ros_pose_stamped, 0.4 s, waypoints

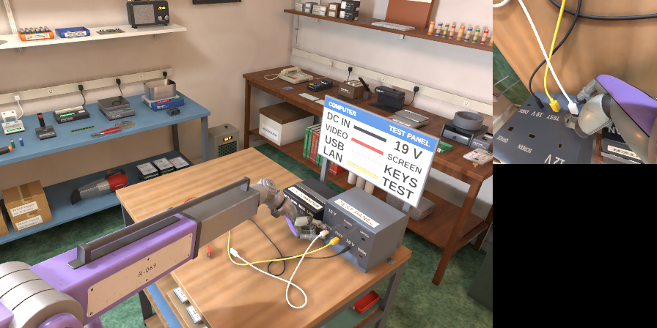R 838 121 59, 67 -74 0, 1 1 -100, 5, tips 16 32 121, 15 71 123, 7 34 78, -8 29 70, -17 31 61. Base. Camera 124 -470 825, 49 71 -50, 83 -56 2
pose: {position: {x: 0.8382, y: 0.1214, z: 0.0593}, orientation: {x: -0.250, y: 0.662, z: -0.659, w: 0.256}}
gripper: {position: 0.0054}
thumb: {thumb_x: 0.0157, thumb_y: 0.0318, thumb_z: 0.1215}
index: {index_x: 0.0152, index_y: 0.0708, index_z: 0.1229}
middle: {middle_x: 0.0070, middle_y: 0.0337, middle_z: 0.0778}
ring: {ring_x: -0.0082, ring_y: 0.0290, ring_z: 0.0702}
little: {little_x: -0.0174, little_y: 0.0310, little_z: 0.0612}
base: {forward: 0.0000, left: 0.0000, turn_left: 0.000}

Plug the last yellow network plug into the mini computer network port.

pose: {position: {x: 0.7706, y: 0.1782, z: 0.0824}, orientation: {x: -0.285, y: 0.715, z: -0.575, w: 0.277}}
gripper: {position: 0.0106}
thumb: {thumb_x: 0.0152, thumb_y: 0.0287, thumb_z: 0.1215}
index: {index_x: 0.0153, index_y: 0.0677, index_z: 0.1230}
middle: {middle_x: 0.0061, middle_y: 0.0362, middle_z: 0.0861}
ring: {ring_x: -0.0085, ring_y: 0.0314, ring_z: 0.0774}
little: {little_x: -0.0178, little_y: 0.0323, little_z: 0.0698}
base: {forward: -0.0001, left: 0.0000, turn_left: 0.000}
